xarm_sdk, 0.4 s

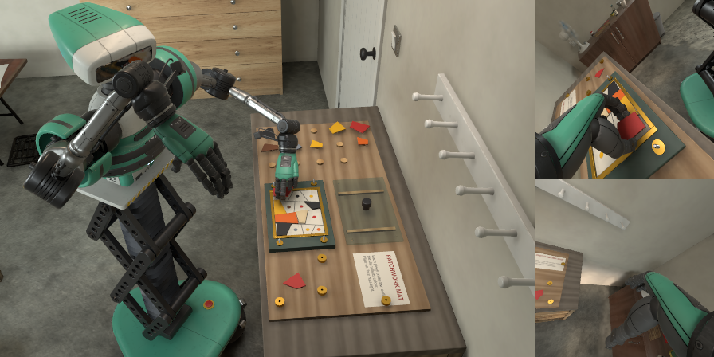R 507 -305 640, 0 0 -100, 100 0 0, 96, tips 15 -12 123, 21 106 124, 4 106 125, -13 107 122, -28 104 102. L 369 281 59, 0 0 -100, -36 93 0, 41, tips 15 -18 125, 24 -75 125, 7 -74 125, -10 -40 64, -21 -39 58. Base. Camera 1012 -924 1319, -38 65 -66, 88 47 -4
right.set_servo_cartesian([507.4, -305.3, 639.8, -179.9, 0.2, 90.0])
right.set_gripper_position(850)
right.move_thumb(14.9, -12.0, 123.1)
right.move_index(21.1, 105.6, 124.2)
right.move_middle(3.9, 106.3, 125.3)
right.move_ring(-12.5, 106.7, 121.6)
right.move_little(-28.2, 104.3, 102.2)
left.set_servo_cartesian([369.4, 281.5, 59.0, 179.8, 0.0, -158.6])
left.set_gripper_position(365)
left.move_thumb(15.2, -18.4, 124.5)
left.move_index(23.6, -74.7, 125.4)
left.move_middle(6.7, -74.4, 125.2)
left.move_ring(-10.2, -40.2, 63.6)
left.move_little(-21.1, -39.2, 57.6)
base.move(0.0, 0.0, 0.0)

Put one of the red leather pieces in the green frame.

right.set_servo_cartesian([507.7, -305.5, 639.6, -179.9, 0.1, 90.0])
left.set_servo_cartesian([369.5, 280.9, 57.3, 179.8, 0.0, -158.5])
left.set_gripper_position(331)
left.move_thumb(14.6, -20.3, 124.3)
left.move_index(23.5, -73.6, 125.3)
left.move_middle(6.6, -73.4, 125.6)
left.move_ring(-10.3, -40.3, 63.4)
left.move_little(-20.6, -39.2, 57.5)
